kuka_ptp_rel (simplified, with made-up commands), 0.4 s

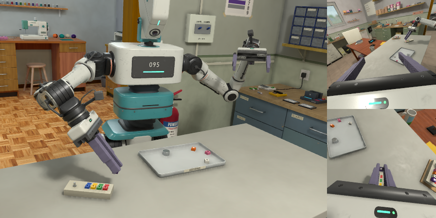R joints 67 44 -40 61 90 -88 -53, 629 -304 80, 28 55 -79, 89 -46 0, 15. L joints -4 56 68 126 -67 88 -15, 358 361 308, 76 -58 -30, -62 -78 -6, 128. Torso joints 343. Base. Camera 1401 -536 518, -86 41 -30, 41 91 7

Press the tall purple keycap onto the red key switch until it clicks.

R: PTP_REL {A1 2.89, A2 -2.43, A3 -0.37, A4 -11.34, A5 -0.84, A6 -1.47, A7 -8.70}
R: GRIP(0.0)
